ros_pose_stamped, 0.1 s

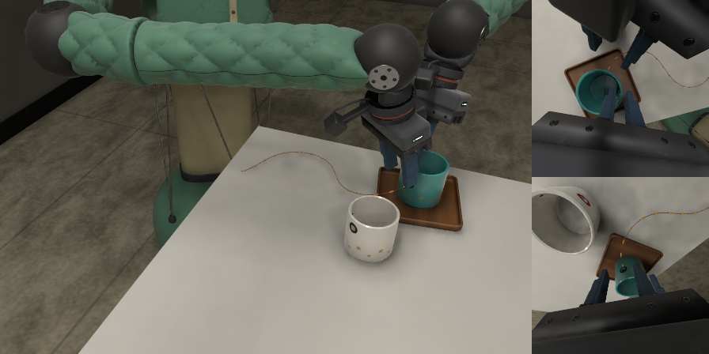R 856 218 911, -6 29 -95, -98 -20 0, 41. L 800 261 902, 19 -28 -94, -87 -50 -2, 16. Camera 1415 -110 1373, -78 15 -61, 20 98 0
right_pose: {position: {x: 0.8556, y: 0.2181, z: 0.9114}, orientation: {x: -0.767, y: 0.624, z: 0.116, w: 0.096}}
right_gripper: {position: 0.0412}
left_pose: {position: {x: 0.7998, y: 0.2611, z: 0.9021}, orientation: {x: 0.853, y: -0.494, z: 0.153, w: 0.075}}
left_gripper: {position: 0.0162}

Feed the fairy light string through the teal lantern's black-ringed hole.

right_pose: {position: {x: 0.8639, y: 0.2040, z: 0.9447}, orientation: {x: -0.767, y: 0.624, z: 0.116, w: 0.095}}
right_gripper: {position: 0.0507}
left_pose: {position: {x: 0.7934, y: 0.2634, z: 0.9288}, orientation: {x: 0.853, y: -0.494, z: 0.152, w: 0.073}}
left_gripper: {position: 0.0302}
